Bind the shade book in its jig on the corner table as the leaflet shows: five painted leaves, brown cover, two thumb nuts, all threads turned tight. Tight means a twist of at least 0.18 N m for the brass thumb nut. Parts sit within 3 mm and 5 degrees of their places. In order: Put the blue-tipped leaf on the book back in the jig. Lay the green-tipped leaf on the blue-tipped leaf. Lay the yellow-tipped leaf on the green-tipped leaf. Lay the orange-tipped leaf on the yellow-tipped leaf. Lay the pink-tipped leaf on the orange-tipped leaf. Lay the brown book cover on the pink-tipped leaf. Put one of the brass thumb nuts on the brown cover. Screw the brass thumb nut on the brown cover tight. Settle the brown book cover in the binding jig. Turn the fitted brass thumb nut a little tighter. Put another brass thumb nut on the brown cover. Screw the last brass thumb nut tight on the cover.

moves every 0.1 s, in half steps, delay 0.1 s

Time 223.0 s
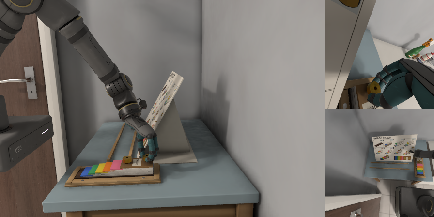C512 R485562404500600500561500421017t512522604i519553605m505550605e421458396

hold
hold
hold
R500500500500494500500t502510498i500496499m500496498
R502500499500482500500t501502500i500499500m500499500
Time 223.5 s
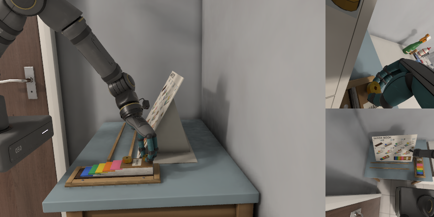C512 R485562404499600500560500420017t512522604i520553605m505551605e421458396

R502500499499442498500t500499500i500501500m500501500
R504500500501398497500t500499500i500501500m500501500e466472468
R503500501502366499500t500499500i500502500m500502500
R499500503501352502500t500498500i500503500m500502500
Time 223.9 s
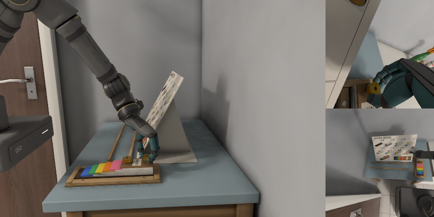C512 R486562405501600500585499447022t512519604i520554605m505553605e417454392

R496502500501350502500t500496500i500506500m500508500
R496502500501350502500t499496500i500506500m500509500
R497500497500350500500t500497500e489552387
R499498496502350499500t500501500
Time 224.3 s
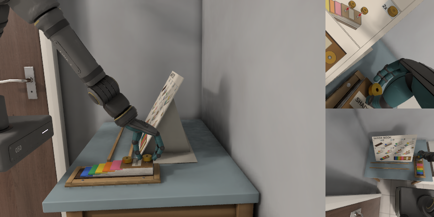C512 R485563406499600500595501530032t512515605i520560605m505560605e413457377

R500498496502350499500m500501500
R500498496502350499500
R500500496502350499500
R501500497503350501500
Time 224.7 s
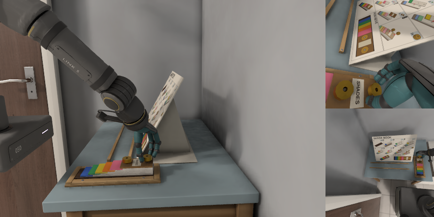C512 R485562405500600499538501592033t513517605i520561605m505562605e418469369

R501500497501350502500
R499500498501350502500
R499500498500350500500
R500500500500358500500
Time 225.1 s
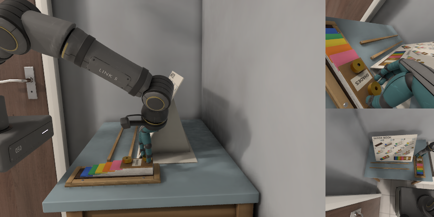C512 R485562405500600500454500589032t513517605i520561605m505562605e430485376

R500500500501398502500
R501500502
hold
hold
